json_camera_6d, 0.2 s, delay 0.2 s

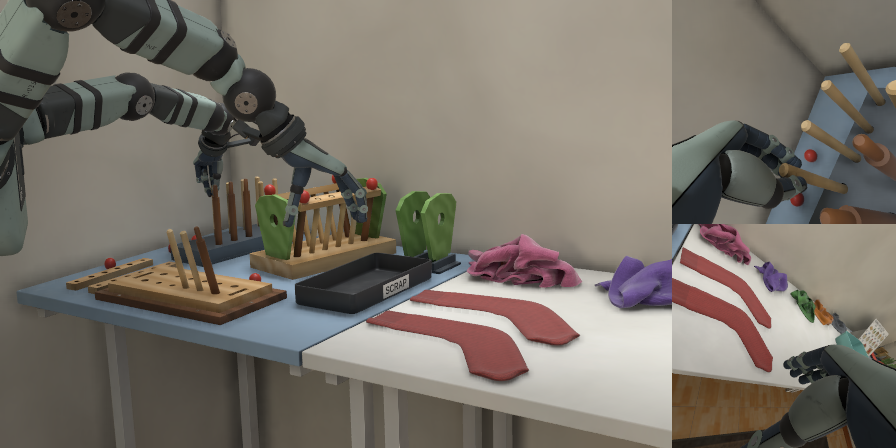R -18 -10 1361, 4 98 21, 96 -9 25, 81, tips 13 -10 103, 18 89 104, 3 90 105, -11 90 102. L -282 -74 2239, 4 98 21, 47 17 -86, 3, tips 13 -30 105, 20 -49 106, 5 -43 105, -8 -34 50. Base. Camera 531, -4 -98 -21
{"right": {"position": [-0.018, -0.010, 1.361], "rotation": [-0.266, -0.193, 0.945, 0.963, -0.092, 0.252], "gripper": 0.081, "thumb": [0.013, -0.010, 0.103], "index": [0.018, 0.089, 0.104], "middle": [0.003, 0.090, 0.105], "ring": [-0.011, 0.090, 0.102]}, "left": {"position": [-0.282, -0.074, 2.239], "rotation": [0.880, -0.135, 0.455, 0.473, 0.171, -0.864], "gripper": 0.003, "thumb": [0.013, -0.030, 0.105], "index": [0.020, -0.049, 0.106], "middle": [0.005, -0.043, 0.105], "ring": [-0.008, -0.034, 0.050]}, "base": [0.000, 0.000, 0.000]}

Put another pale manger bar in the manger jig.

{"right": {"position": [-0.018, -0.010, 1.361], "rotation": [-0.266, -0.193, 0.944, 0.963, -0.093, 0.252], "gripper": 0.081, "thumb": [0.013, -0.010, 0.103], "index": [0.018, 0.089, 0.104], "middle": [0.003, 0.090, 0.105], "ring": [-0.011, 0.090, 0.102]}, "left": {"position": [-0.284, -0.106, 2.232], "rotation": [0.880, -0.134, 0.455, 0.473, 0.170, -0.865], "gripper": 0.000, "thumb": [0.014, -0.040, 0.102], "index": [0.018, -0.040, 0.103], "middle": [0.005, -0.041, 0.104], "ring": [-0.008, -0.036, 0.047]}, "base": [0.000, 0.000, 0.000]}
